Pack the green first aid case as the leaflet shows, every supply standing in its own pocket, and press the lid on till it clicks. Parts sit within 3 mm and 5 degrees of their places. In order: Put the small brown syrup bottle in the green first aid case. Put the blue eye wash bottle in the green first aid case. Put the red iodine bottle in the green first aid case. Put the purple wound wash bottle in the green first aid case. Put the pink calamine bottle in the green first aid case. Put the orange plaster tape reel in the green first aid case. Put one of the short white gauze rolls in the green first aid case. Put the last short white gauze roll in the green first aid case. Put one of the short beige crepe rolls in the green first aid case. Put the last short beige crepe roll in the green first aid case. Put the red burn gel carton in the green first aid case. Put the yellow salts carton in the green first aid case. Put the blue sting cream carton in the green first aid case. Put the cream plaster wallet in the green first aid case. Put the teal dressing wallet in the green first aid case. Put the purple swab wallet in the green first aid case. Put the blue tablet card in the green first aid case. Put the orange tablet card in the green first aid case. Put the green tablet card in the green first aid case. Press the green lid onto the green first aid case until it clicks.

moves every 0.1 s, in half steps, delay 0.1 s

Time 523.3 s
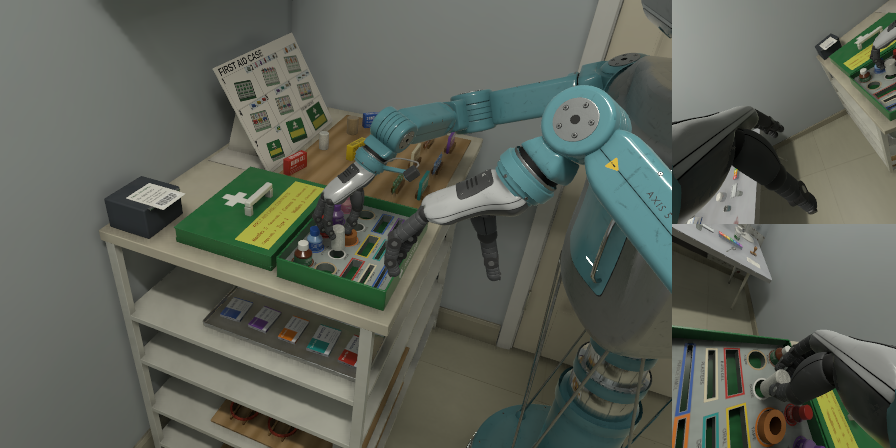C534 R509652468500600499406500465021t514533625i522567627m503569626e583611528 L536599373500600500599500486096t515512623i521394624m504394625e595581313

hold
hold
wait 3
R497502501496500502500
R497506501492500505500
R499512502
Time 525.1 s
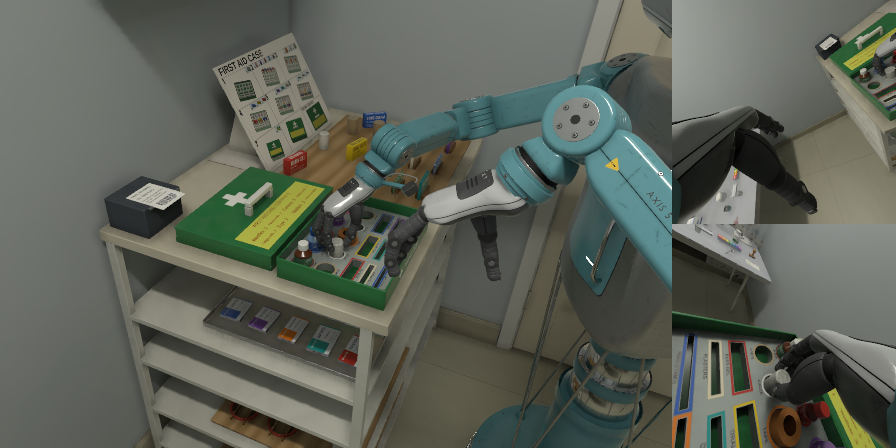C534 R509658468498600496406496465021t514533625i522567627m503569626e585614529 L536599373500600500599500486096t515512623i521394624m504394625e595581313

R500502500t500501500i500499500m500499500
Rt500499500i500501500m500501500
R500500500t500499500i500502500m500502500
Rt500498500i500503500m500503500
R500494500t500497500i500503500m500503500
R500480500t500491499i499506499m500507499
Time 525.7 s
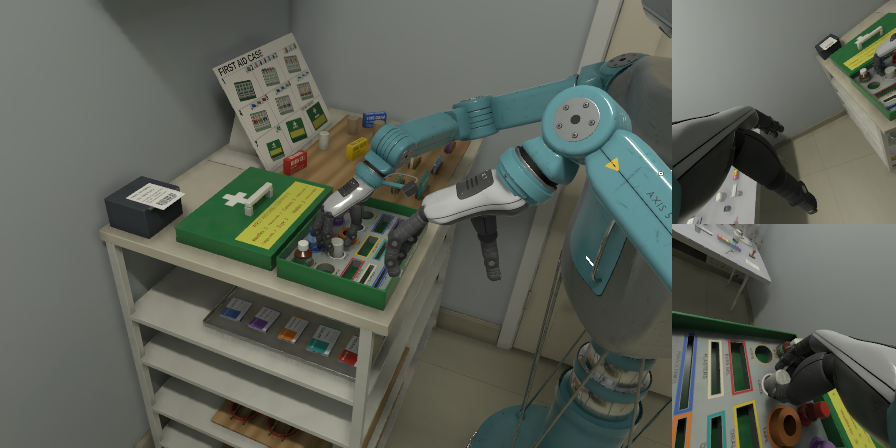C534 R509659468498600496406496465026t514530625i523570627m503571626e585614529 L536599373500600500599500486096t515512623i521394624m504394625e595581313

R501462503i499503498m501504499
R503446509t501495499i499501498m501501499
R508438517504500498500i499498499m501497500
R514448533505500496500m500496500
R519468544505500496500
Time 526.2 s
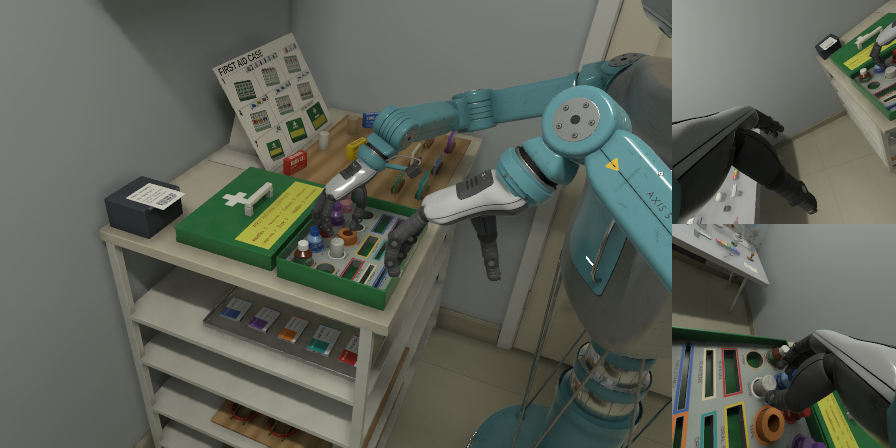C534 R510648470498600497406497465036t515522624i521572625m504574625e584610531 L536599373500600500599500486096t515512623i521394624m504394625e595581313

R517484540504500498500m500498500
R513494525504498498500
R507498512
hold
hold
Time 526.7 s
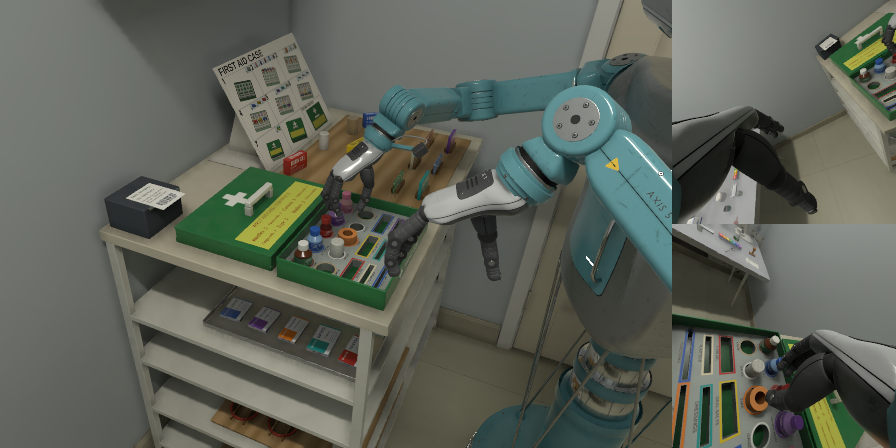C534 R513643478500600500407500464034t515523624i521571625m504571625e587607538 L536599373500600500599500486096t515512623i521394624m504394625e595581313

hold
B504500500
B516500500
B532500501
B545500502
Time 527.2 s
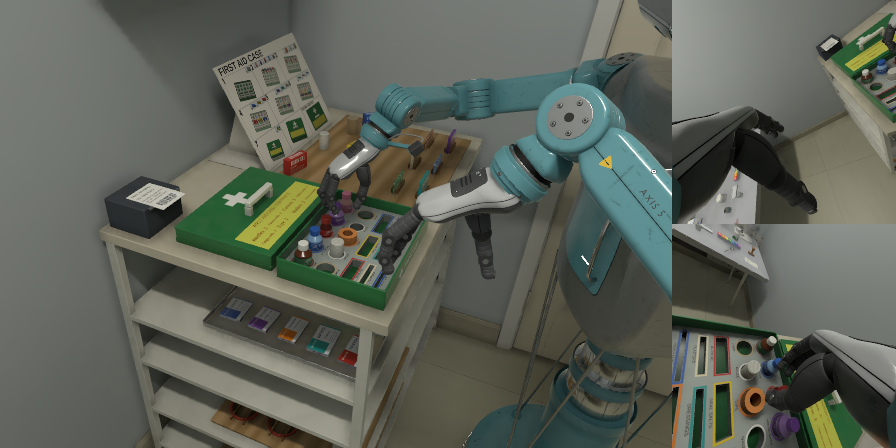C534 R510643478500600500407500464034t515523624i521571625m504571625e584607538 L532599373499600500599501486096t515512623i521394624m504394625e592581313

R494506501 B551500502
B549500501
B541500501
B528500501
B512500501
